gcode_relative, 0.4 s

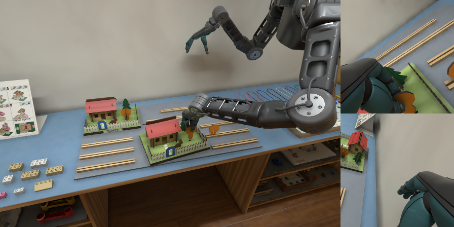R 459 -160 356, 0 0 -100, 100 0 0, 96, tips 15 -12 123, 21 106 124, 4 106 125, -13 107 122. L 404 255 109, -1 1 -100, -52 85 2, 0, tips 16 -40 124, 21 -54 124, 5 -53 122, -10 -40 67. Base. Camera 310 996 705, 21 -80 -57, -97 -26 0

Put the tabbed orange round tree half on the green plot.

T2 G91 G1 X0.8 Y-1.2 Z-2.3 A-0.2 B0.5 C0.5 S0.0
